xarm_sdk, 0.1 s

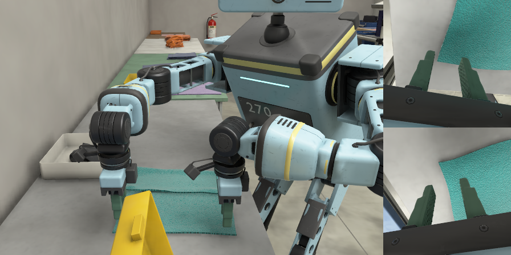R 636 -44 870, -6 -6 -100, -68 -73 9, 36. L 456 128 852, -6 -7 -100, -67 -73 9, 36. Base. Camera 998 605 1330, -63 -70 -34, -74 67 -1
right.set_servo_cartesian([635.7, -44.3, 869.7, 175.0, 0.1, -43.0])
right.set_gripper_position(280)
left.set_servo_cartesian([456.0, 128.3, 851.7, 175.0, -0.1, -42.5])
left.set_gripper_position(278)
base.move(0.0, 0.0, 0.0)

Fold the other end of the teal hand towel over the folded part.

right.set_servo_cartesian([632.5, -46.0, 835.9, 175.0, 0.1, -42.0])
left.set_servo_cartesian([453.2, 129.2, 830.9, 175.3, -0.5, -41.8])
